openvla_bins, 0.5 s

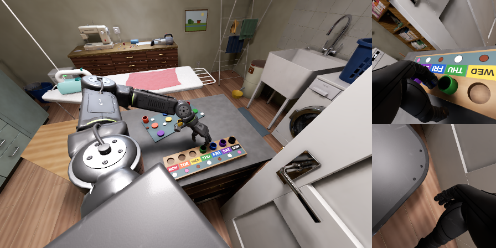R 168 894 543, -31 88 37, 67 -8 74, 81, tips 13 -10 103, 18 89 104, 3 90 105, -11 90 102, -24 88 86. L 71 88 620, 0 69 73, -94 -24 24, 42, tips 12 -12 104, 20 -66 105, 5 -66 105, -9 -34 51, -18 -33 46. Base. Head 48 47. Camera 1363, 0 -68 -73

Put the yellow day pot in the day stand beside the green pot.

128 128 128 128 128 128 255 128 128 128 128 128 128 128 128 128 128 128 128 128 128 128 77 68 183 128 107 106 134 128 128 128 128 128 128 128 128 128 128 129 131 128 127 131 128 128 128 128 128
